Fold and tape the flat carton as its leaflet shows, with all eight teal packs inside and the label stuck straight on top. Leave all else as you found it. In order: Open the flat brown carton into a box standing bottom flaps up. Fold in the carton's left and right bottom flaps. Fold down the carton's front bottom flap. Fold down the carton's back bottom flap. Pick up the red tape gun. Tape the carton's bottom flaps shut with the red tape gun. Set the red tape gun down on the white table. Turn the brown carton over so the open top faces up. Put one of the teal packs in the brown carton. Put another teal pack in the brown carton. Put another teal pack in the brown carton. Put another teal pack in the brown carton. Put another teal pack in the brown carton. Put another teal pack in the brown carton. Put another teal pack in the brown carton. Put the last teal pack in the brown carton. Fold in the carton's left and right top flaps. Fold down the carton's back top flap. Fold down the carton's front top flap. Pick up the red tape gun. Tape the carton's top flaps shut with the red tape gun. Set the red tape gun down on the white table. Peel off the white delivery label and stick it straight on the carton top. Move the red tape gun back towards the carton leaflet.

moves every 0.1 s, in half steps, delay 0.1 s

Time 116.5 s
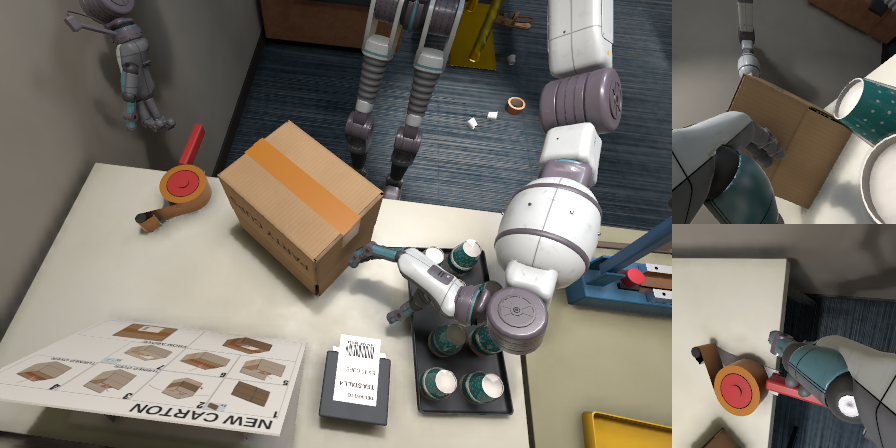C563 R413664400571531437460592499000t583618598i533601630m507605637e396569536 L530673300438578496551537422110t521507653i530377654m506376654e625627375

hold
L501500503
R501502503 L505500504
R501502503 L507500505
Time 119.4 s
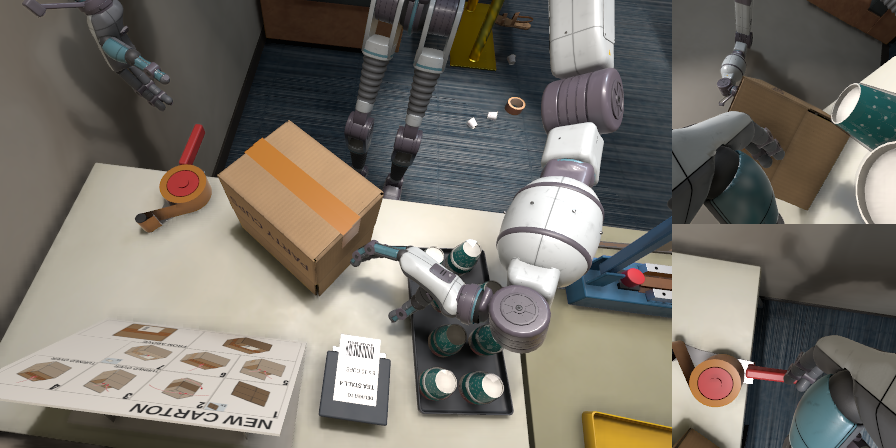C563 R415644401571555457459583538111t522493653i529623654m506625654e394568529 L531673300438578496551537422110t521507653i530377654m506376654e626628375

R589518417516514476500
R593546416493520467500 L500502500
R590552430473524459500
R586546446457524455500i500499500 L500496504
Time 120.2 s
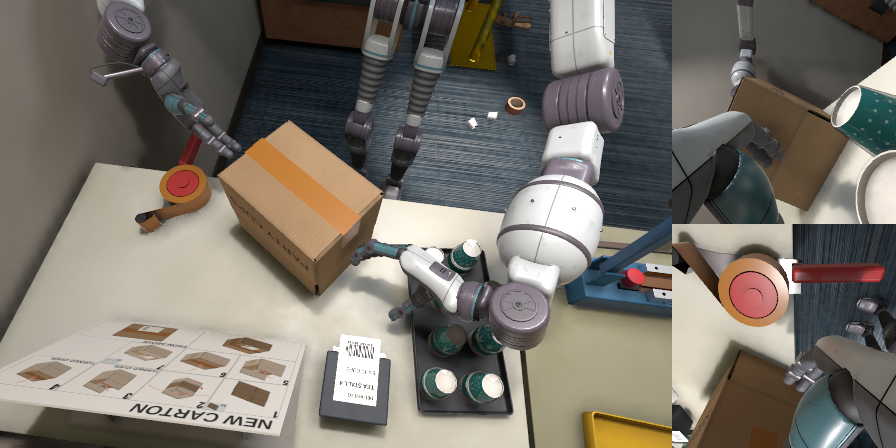C563 R449654375575502433512598517110t522493653i529623654m506624654e394582513 L531673301438578495552536423110t521507653i530377654m506376654e627628376

R552512456476510484500
hold
R503498497496502499500
hold
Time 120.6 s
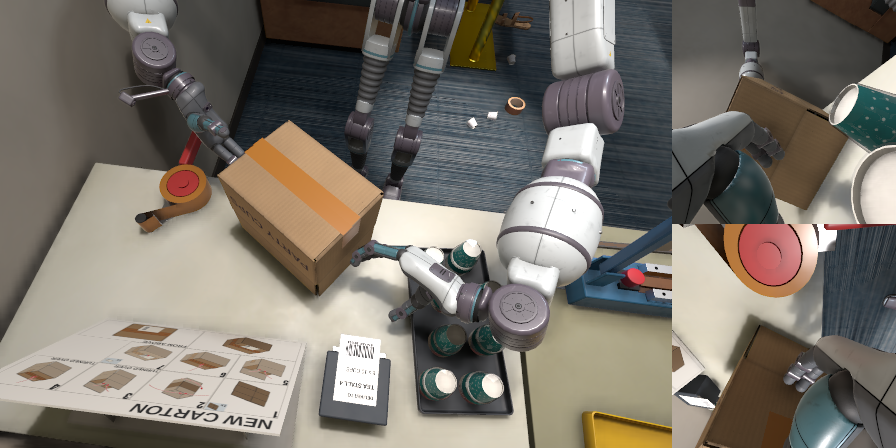C563 R457655367571485431522597502110t522493653i529623654m506624654e396591509 L531674301438578496552537423110t521507653i530377654m506376654e627628376

hold
hold
hold
hold
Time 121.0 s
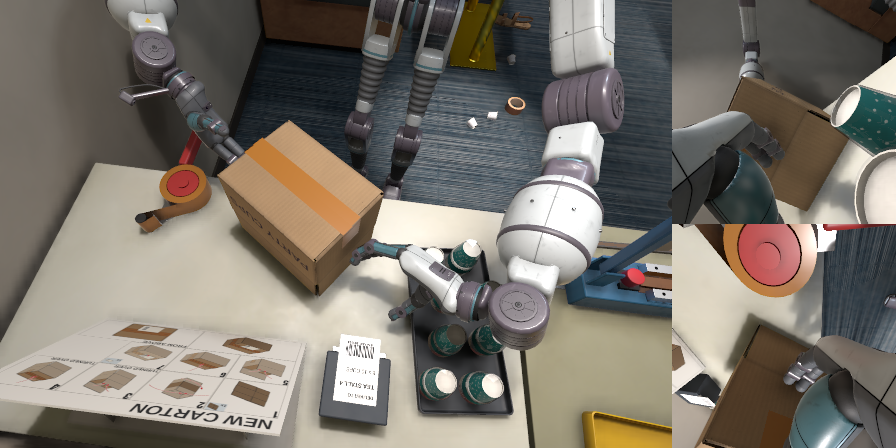C563 R457655368571485431523597502110t522493653i529623654m506624654e396591509 L531673301438578496552537423110t521507653i530377654m506376654e627628376

R501498498 L501500498
hold
hold
L500500500
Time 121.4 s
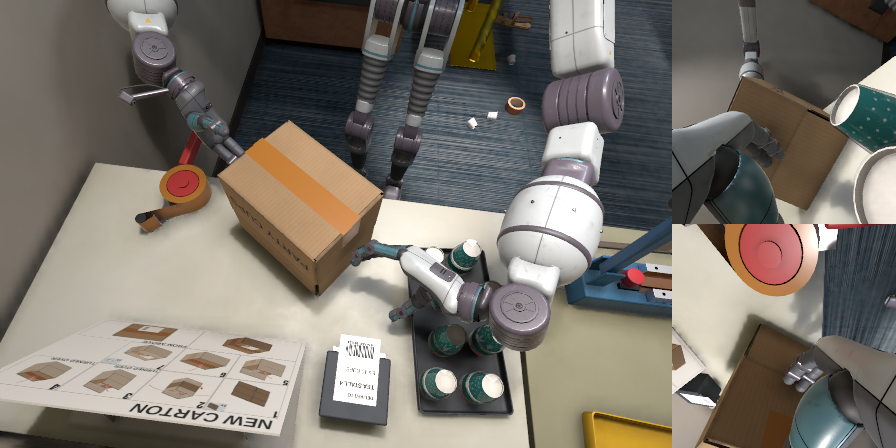C563 R457655367571485431523597502110t522493653i529623654m506624654e396591509 L531673301438578496552537423110t521507653i530377654m506376654e627628376

hold
R503500499 L499500504
R512500492 L491500512
R519500484 L484500519
R523500479 L479500522
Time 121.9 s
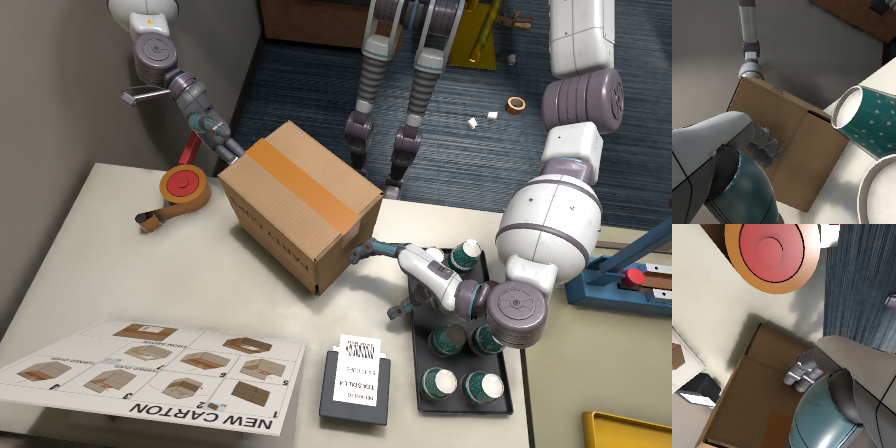C563 R459655366571485431523597502110t522493653i529623654m506624654e396591508 L530673302438578496552536423110t521507653i530377654m506376654e627629377

R519498479503500497500 L483498521503498499500
R508490486507496492500 L493490523509496493500
R501482486511494487500 L500486528513494488500m500494500
R496478483514494482500m500500502 L504480529517494485500m500490499
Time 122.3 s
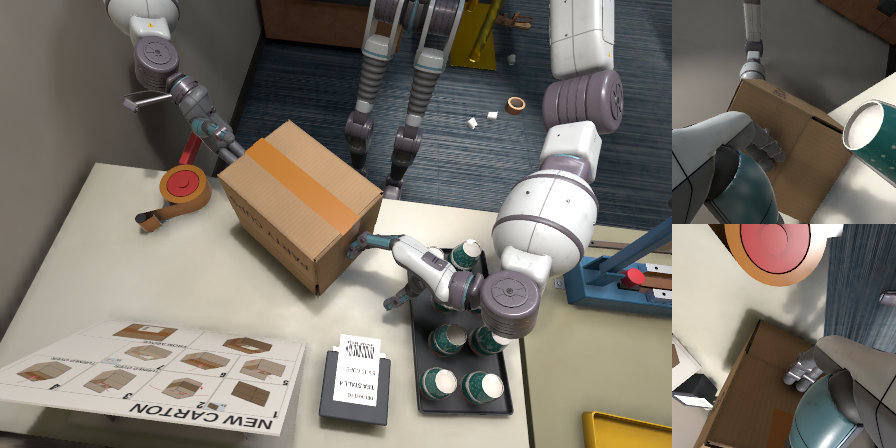C563 R460654364572487432525597507110t522493653i529623654m506624653e397592505 L529672306440580498555539426104t521507653i530380655m506384655e629631378

R496478483514492480500 L505480530517492483500i500495499m500489499
R495478485515492478500 L505478532520492482500m500487499
R496476483516492476500 L505478536524492483500i500494499m500486498
R496476483517492472500m499497502 L506476539526490484500i500494499m500486498e525494501
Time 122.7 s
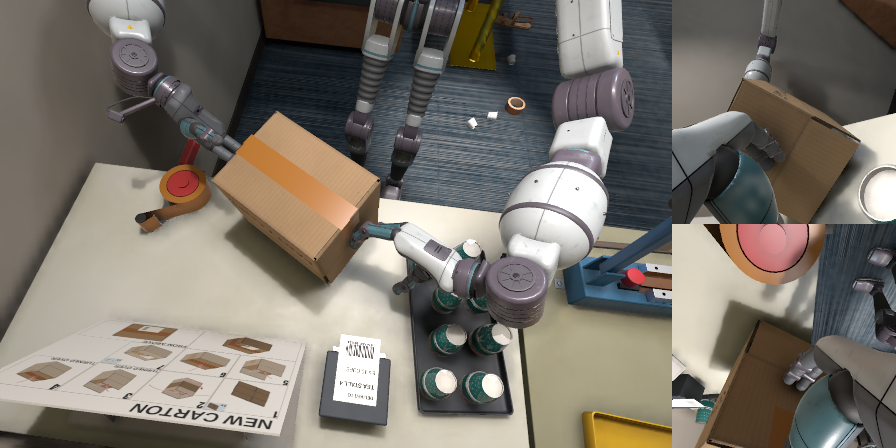C563 R457651363574488434534591522111t522493653i529623654m506626654e397591500 L532668312449586506563542435106t521507653i530379655m506382655e634630379

R497476481520494471500m499496502 L507476542528490483500i500494499m500486498e527494502
R497476480521494469500 L507474542530490484500i500493498m500487498e525496503
R499480480523496468500m500496502 L507476543534490485500m500487498e522502504
R498482482524498466500m500497502 L506476545536490484500e520504508
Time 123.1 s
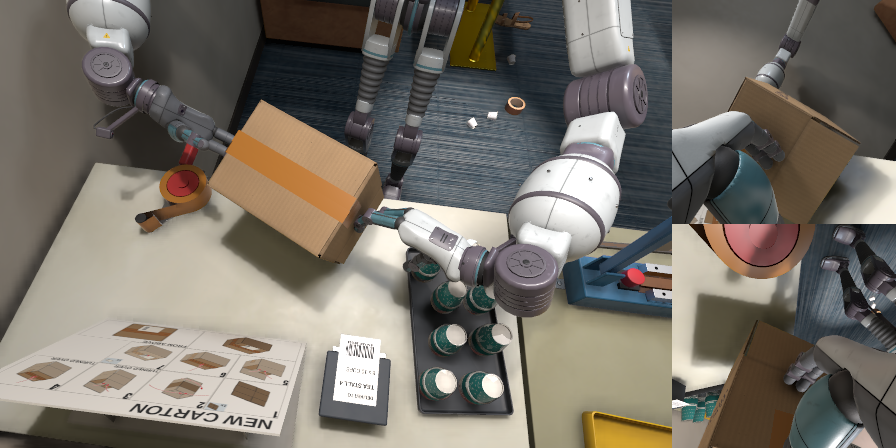C563 R454647361577487437546579540110t522493653i529623654m506623654e398592493 L535662320457588521572548450108t521507653i529378655m506379655e640629380

R498482482526500467500 L505476547540488486500m499488498e522506511
R500484483528502468500 L505476547541488488500i501494499e522508515
R503490486530504467500m500502502 L507480548542488491500m500489498e525512518
R504492489532506467500m500505501 L505482547544486492500m500489498e526516521
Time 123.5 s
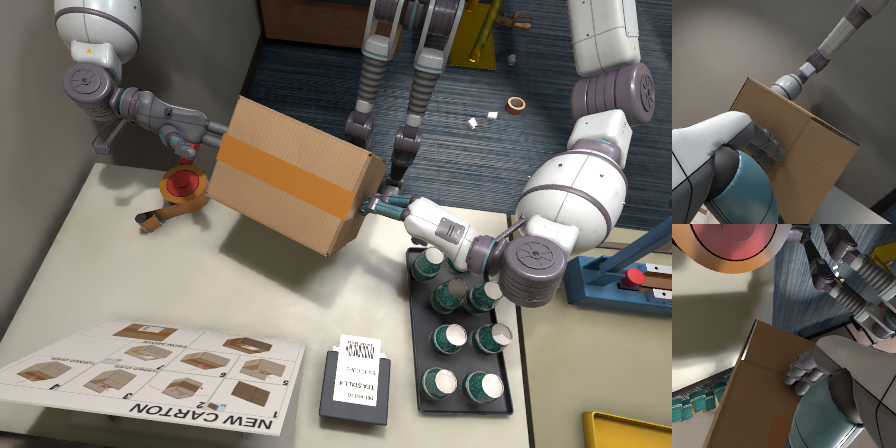C563 R451644359576486436559558556107t522493653i529623654m506617655e400594486 L539657329460582542580553472110t521507653i529378655m506376654e645630382

R504494491534510468500m500507501 L503484548546486492500i502493498e528518526
R505498493535512471500m500508500 L501484548548484493500
R508502497537514472500m500509500 L501486546550484494500m499490499
R509504499539518472500m500510500 L500490545549484496500
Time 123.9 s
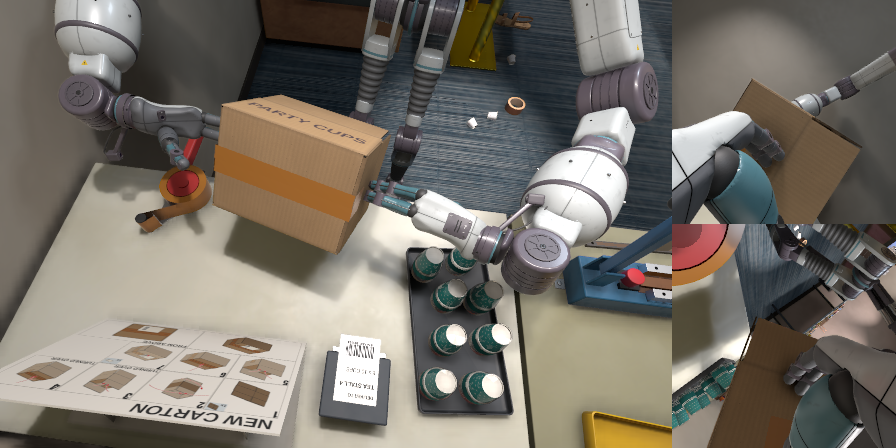C563 R449644358570489430570530565108t522493653i530623654m506618655e401596483 L541652338457565562584555501110t521507653i530378655m506375654e652634388

R510506502542522476500i500500501m500510500e492496525 L498492542549482496500i501492498m499491499
R510508506543524478500m500510499e489490532 L495494539551482496500
R512508507543526478500i500499501m500511499e489488539 L494494536552484494500
R513512510544528481500 L491496533550484494500m499493500
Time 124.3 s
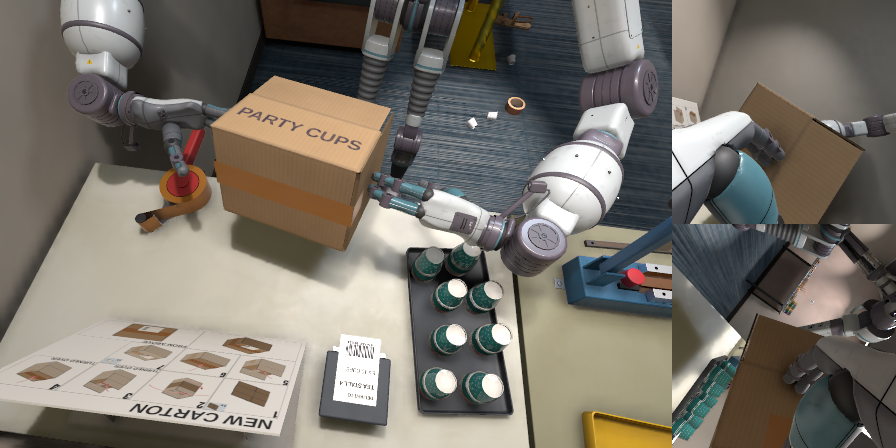C563 R448646360561503421580499561109t522493653i530624655m506621655e400595486 L542649345447541574582548532111t521507653i529377655m506375654e660639397

R513514511545530483500m500510499 L488498530550484492500i502492498e534508533
R515516512548530487500i500501499 L488500525551486490500
R516518513547530489500 L488500519549486489500m500494501
R518520515549530491500i501504498m500510498 L487502512546488488500
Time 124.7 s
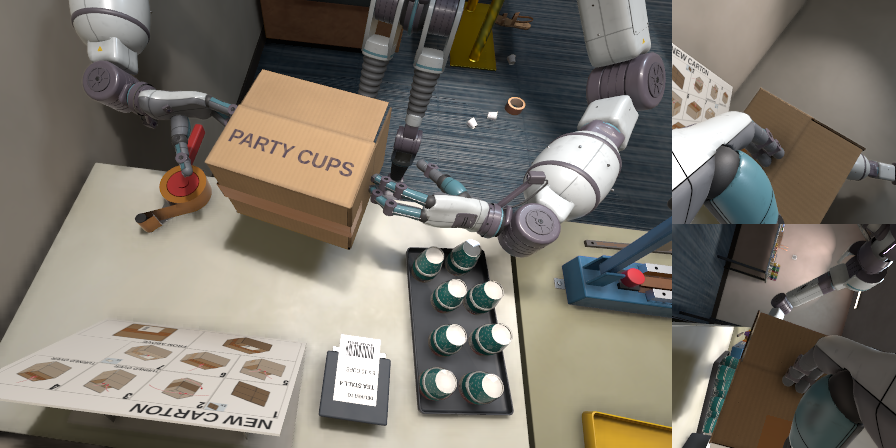C563 R448650363547524415587473541107t522493653i530620656m506621655e397592495 L542647348437517576577527557112t521507653i530374654m505374653e668641405

R518522515548530493500m500511498 L484504507544492485500i501497499m501495501
R518520514548528493500i500505498 L483502500545494483500i500499500e517478489
R518524514548528493500i500506499m500512499 L483504495543496483500i500501500e515472482
R521524512548526493500i500506499 L481506488541498482500i499505501e508470475
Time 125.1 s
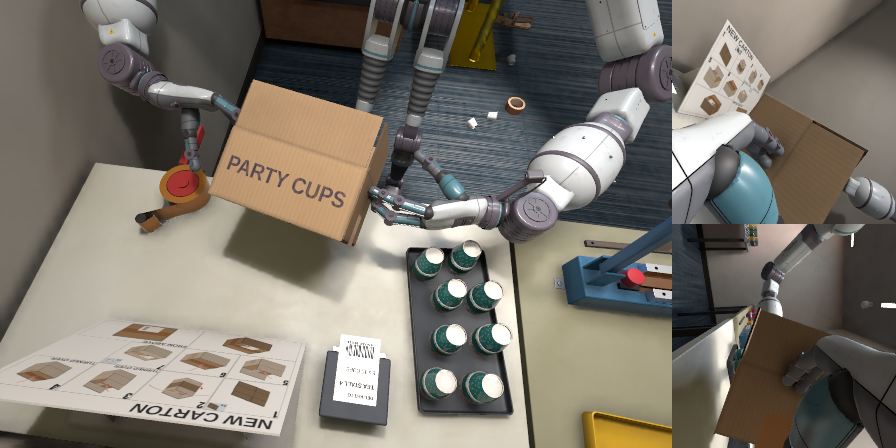C563 R449656367534550420590459513108t522493653i530620654m506621655e395587502 L540647347430500572572498570113t521507653i531370653m505377654e675639408

R522524511547524495500i500507499m500513498 L479508483540500479500i499506501m502494501
R522526509545522494500 L478508480538502479500i499504501
R523528507546520492500i501507499 L476510478536504480500m503495501
R524528505544520492500 L473510475534508479500
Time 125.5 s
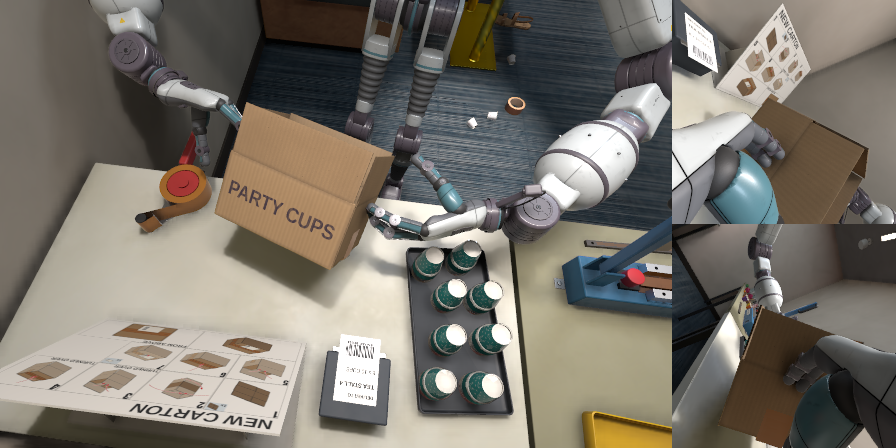C563 R450662371526572435587453484110t522493653i530622655m505623654e394581504 L539649341426493567565468569111t521507653i530376654m505374654e678631402

R523528502542518491500 L471510469532510478500
R523530501540516492500i501506498 L469510469531512480500m503499502
R523530501536514490500e501476460 L470514471531512482500m503502502
R523530501534514490500 L468514472528514483500m502504502
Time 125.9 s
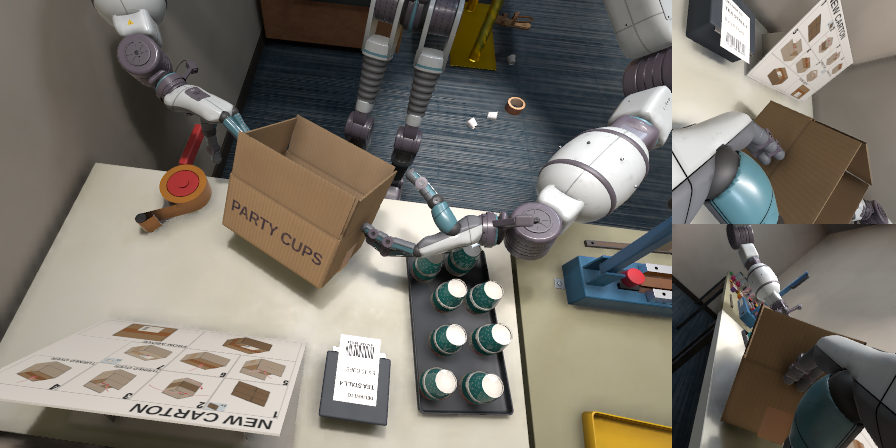C563 R453667373527584454579453461111t522493653i530624655m505625654e394578500 L536652333426491566558443557113t521507653i530377655m506370654e674624393

R523536501534512490500m502509499 L468516472526516482500m501503502e438482445
R527538498534510490500m502508500 L470520473526516482500m499501501e434484448
R528538494532508491500m503506500 L472522472526514484500
R530532490529506492500m503505500 L474518473523514485500m498493500
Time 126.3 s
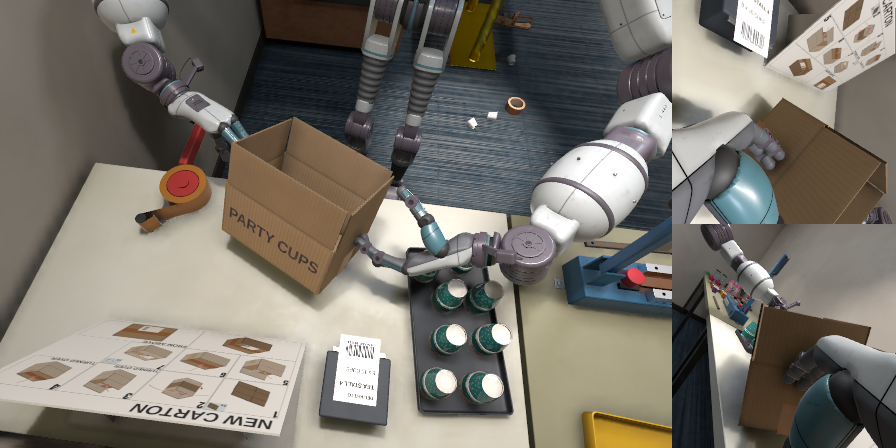C563 R455672375535588467568452444112t522493653i530624654m504627654e394577496 L531655326429489569552426543107t521507653i530377655m510382655e664619383

R529532492526504493500m503504500 L475518477521514485500m498492501
R526530493524504494500m503504500 L473516481520514486500m497490500
R520524499521502495500m503504500 L479514481518512488500i499500500m496490500
R501516513i501505499m502504500 L500510478m496490500
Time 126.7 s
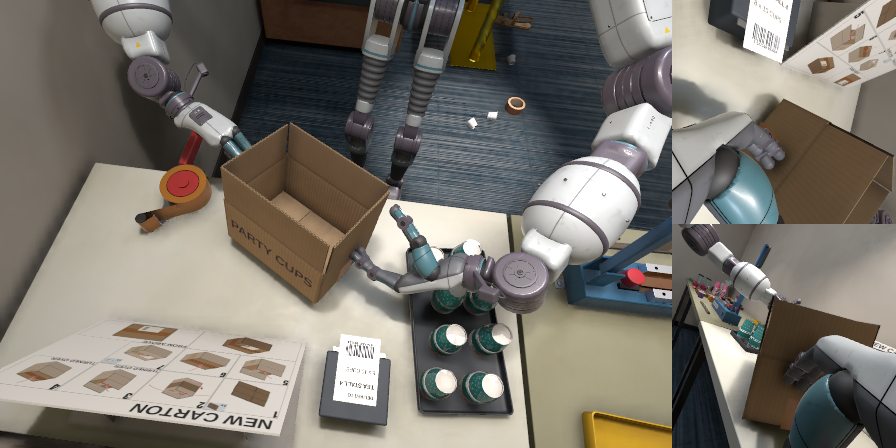C563 R457677375542588477560454434111t522493653i530623654m506625655e395579491 L529658319431488572545416530109t521507653i530377655m509380655e652617376

R486506520i500504499m502504499 L518504477506506500500m495492500
R485500516504498506500i499499500m500499499 L519500484m497499500
R494498509i499496501m498495500 Lm500504500
Rm498495500 Lm502506500
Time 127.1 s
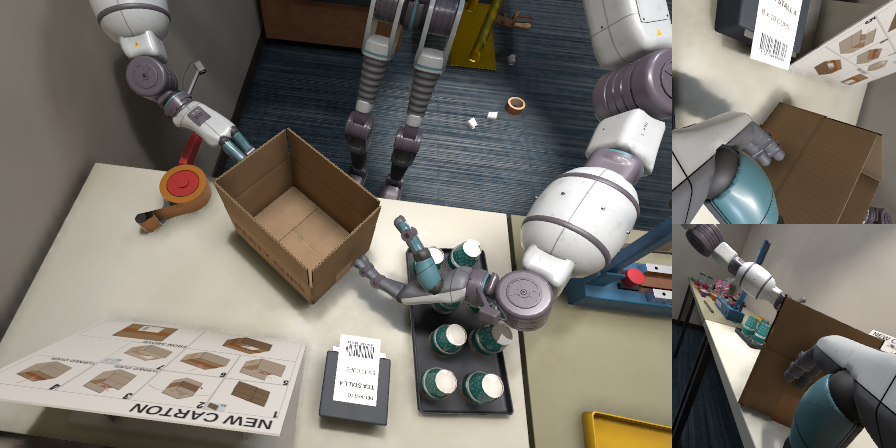C563 R456679378542589482561458433114t522493653i530627654m508628654e395577492 L531658315433486573545415525113t521507653i529377655m504371655e646616373

Ri500497501
hold
hold
R499500502
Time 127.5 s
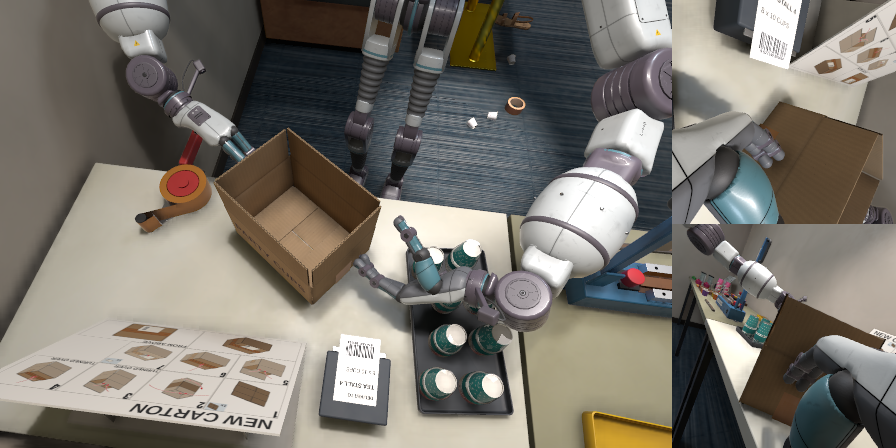C563 R456679379541589482561458433110t522493653i530623655m506624654e395576491 L531659315433486573545414525110t521507653i529377655m506376655e645616373

hold
R497502501 L500500500
hold
hold
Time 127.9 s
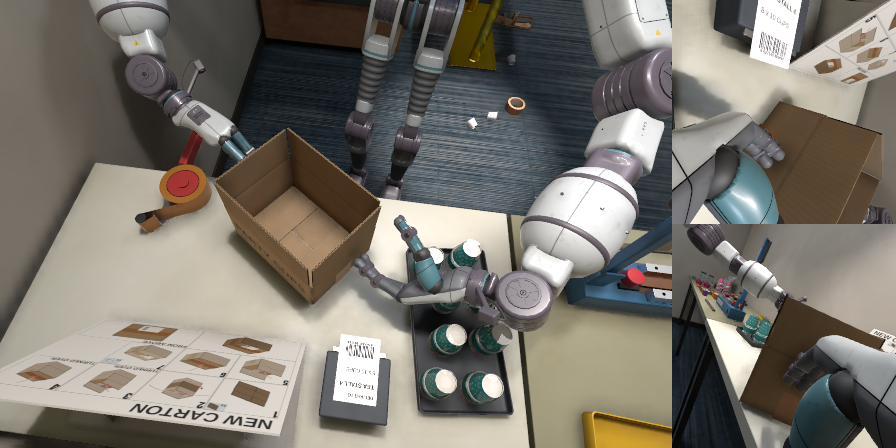C563 R455679379541589482561459432110t522493653i530623655m506624654e395576492 L531659315434486573545414525110t521507653i529377655m506376655e645616373

hold
hold
L500500500e492522510
Le486540518
Le483546521
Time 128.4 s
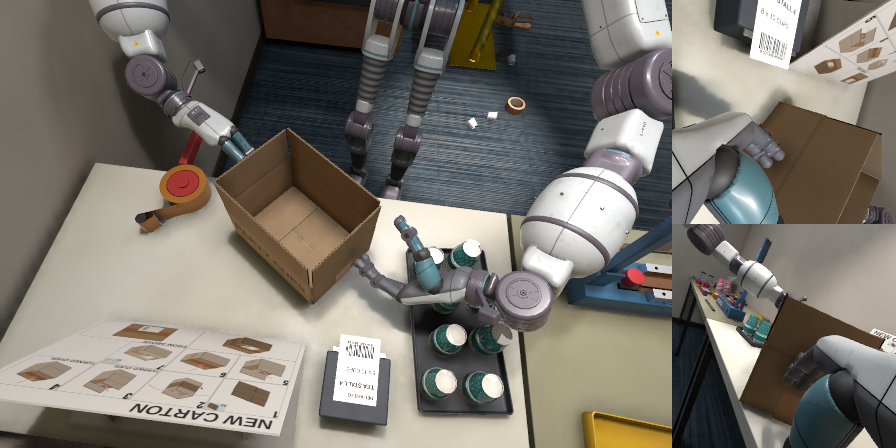C563 R455679379541589482561459432110t522493653i530623655m506624654e395576491 L531658315434486574545414525110t521507653i529377655m506376655e645618374

Le483544521
Le479542520
Le475542520
Le473540520
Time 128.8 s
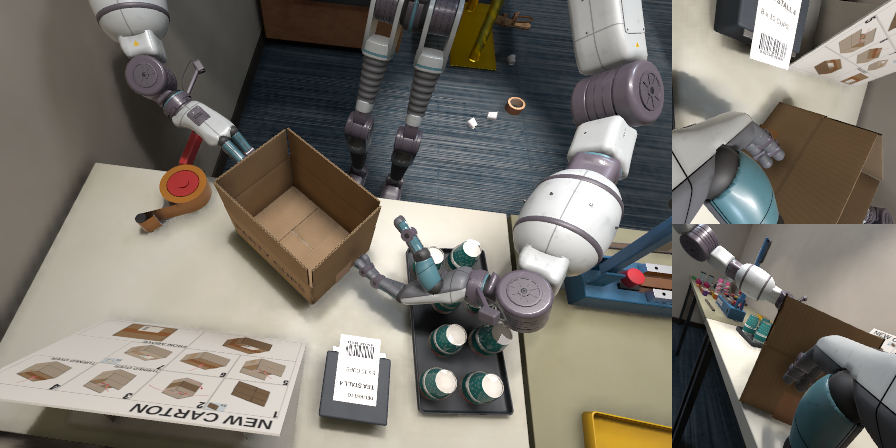C563 R455679379541589482561459432110t522493653i530623655m506624654e395576491 L531659315433487573545414525110t521507653i529377655m506376655e641627378

Le470540521
L500500500e469538520
Le464536520
Le462534520
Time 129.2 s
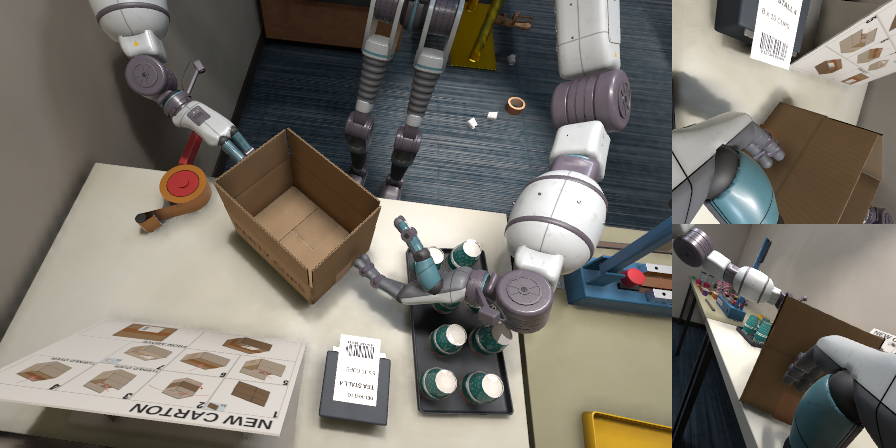C563 R455679379541589482561459432110t522493653i530623655m506624654e395577491 L531659315433487573545414525110t521507653i529377655m506376655e636635383

Le466530517
hold
hold
hold
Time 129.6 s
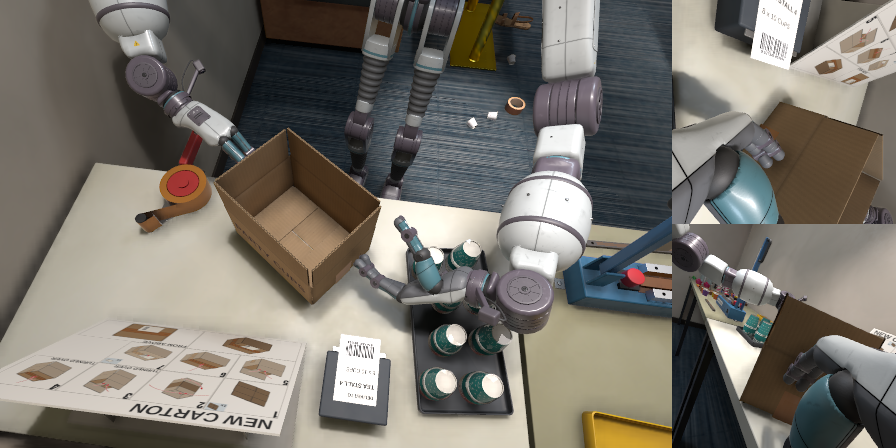C563 R455679379541589482561459432110t522493653i530623655m506624654e395577491 L531659315433486573545414525110t521507653i529377655m506376655e630641386

hold
hold
L500450478492500503500t500496500i500502500m500502500
L495412453488496508500t500493500i500506500m500505500
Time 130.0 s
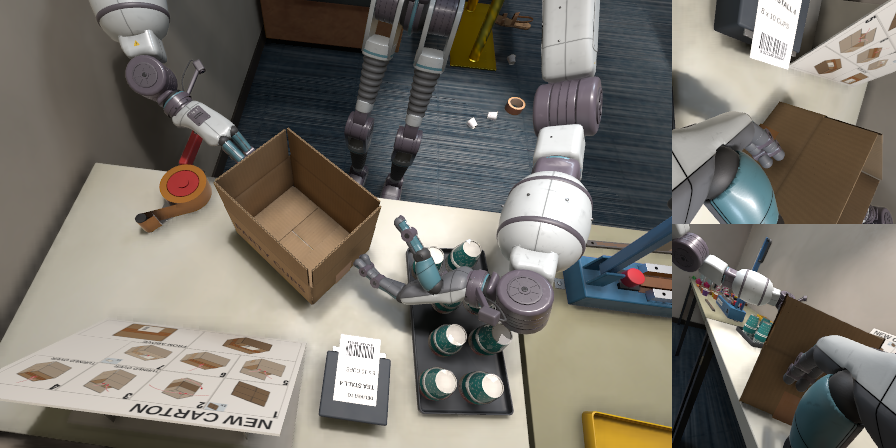C563 R455679379541589482561459432110t522493653i530623655m506624654e395577491 L531659315434486573545414525110t521507653i529377655m506376655e630640386

L464432428493490508500t500490500i500509500m500509500
L430500421502486501500t500489500i500510500m500510500
L413532421494488489500t500489500i500510500m500511500
L418532429476492478500t500489500i500510500m500511500
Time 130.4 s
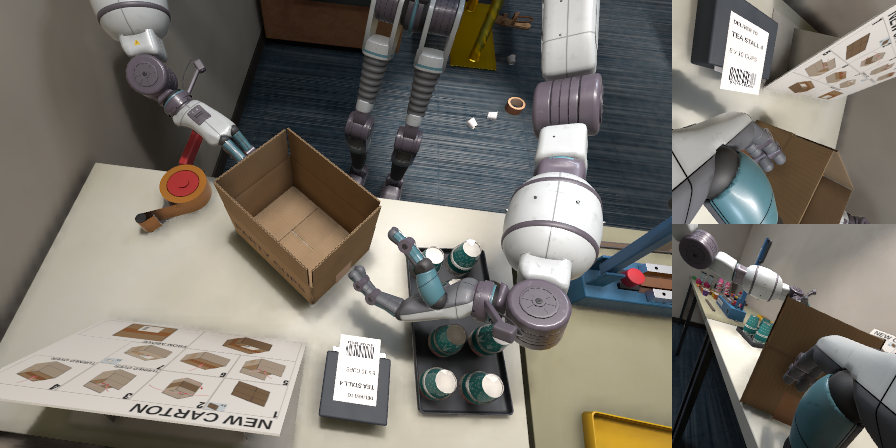C563 R456679379541589482561459432110t522493653i530623655m506624654e395577491 L525648302430487570547417531091t521497653i529386655m506385655e621633378

L432526443457498466500t500489500i500510500m500511500
L450522459447504460500t500490500i500511500m500511500
L475514475441510460500t500498500i500502500m500501500
L499514491440516461500t501487499i500508499m500505499
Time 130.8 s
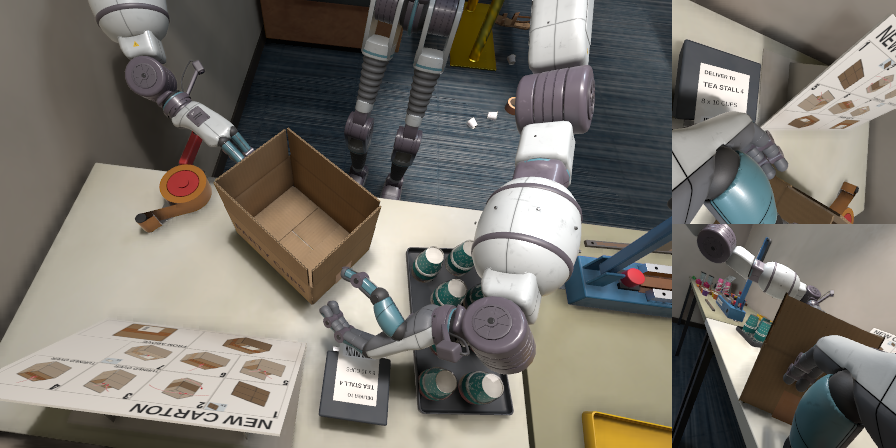C563 R455679379541589482561459432110t522493653i530623655m506624654e395576491 L510655290430518569531420552064t521484653i529399655m506399655e607620370

L520506508438520465500t500501500i501502500m500503500
L532492521438524471500t500499500i501503500m500505500
L540486531439526476500t500491499i500508499m500504499e595506509
L540486535439528476500t499500500i500501500m500501500
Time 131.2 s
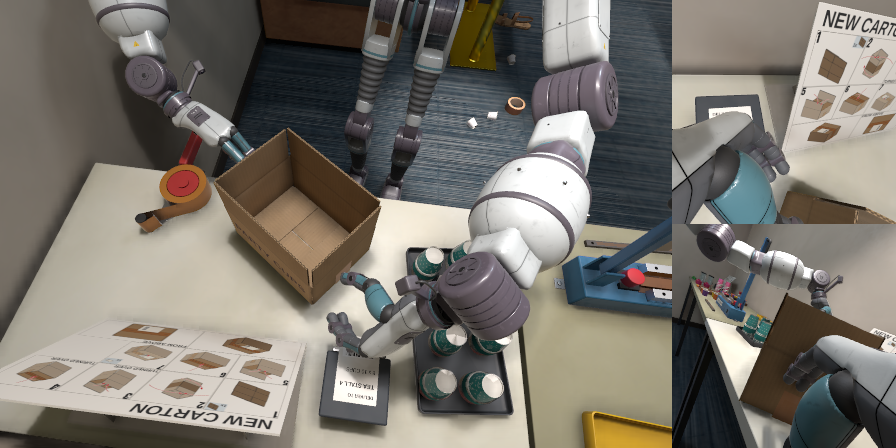C563 R455679379541589482561458432110t522493653i530623655m506624654e395577491 L514657290449562559522443579056t522480653i530404655m506403655e618620370

L540484535439528476500t500502500
L541488538440528479500
L543490538439526480500i500498500
L548490542441524481500
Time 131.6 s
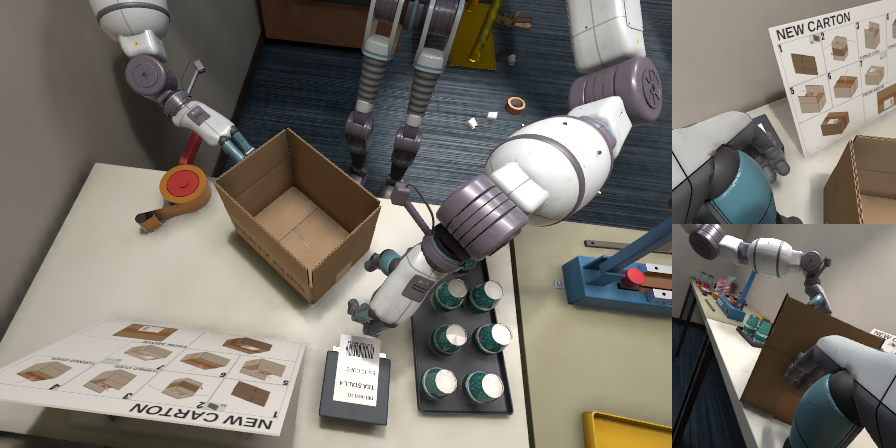C563 R455679379541589482561458432110t522493653i530623655m506624654e395577491 L523655296472591531532478592054t521479653i530405655m506404655e638620373

L566488552455522484500
L588486560471518486500
L606486563485512490500e619472542
L612496565495506490500e615466545
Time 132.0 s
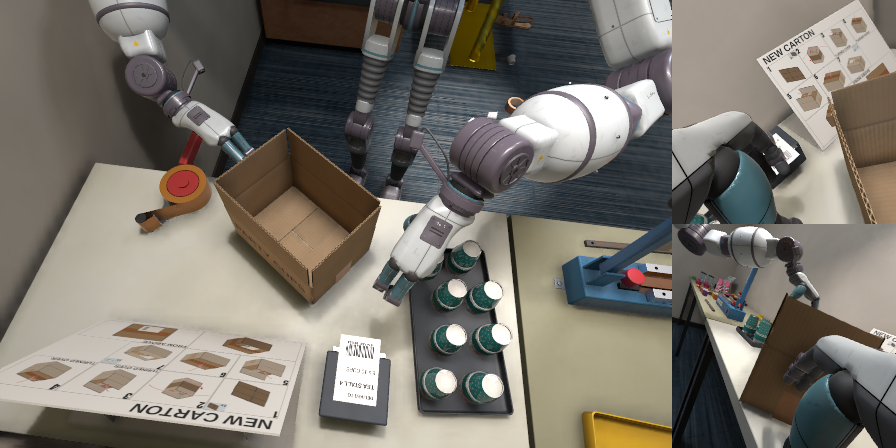C563 R455679379541589482561458432110t522493653i530623655m506624654e395577491 L537653305486599501546506589055t522480653i530404654m506404655e659620381

L597536555504502489500e586478542
L573570539511498487500
L540562520512498492500
hold
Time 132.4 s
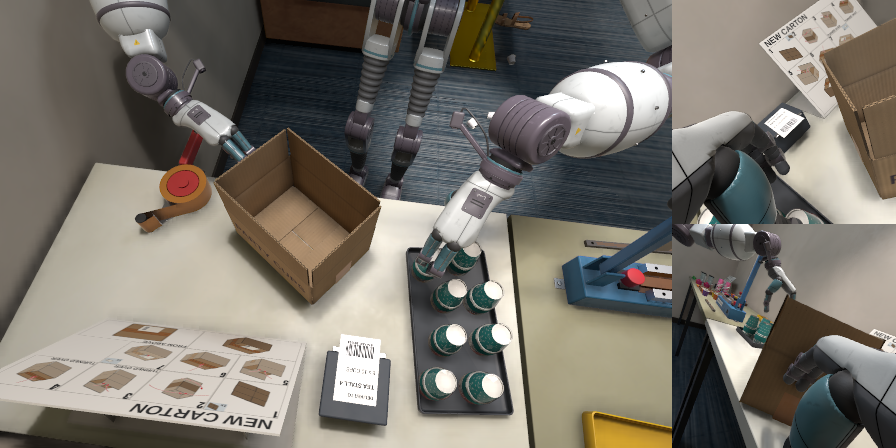C563 R456679379541589482561459433110t522493653i530623655m506624654e395577492 L558659316494600500548503588055t522480653i530404654m506404655e677616390

hold
L498500499
hold
hold
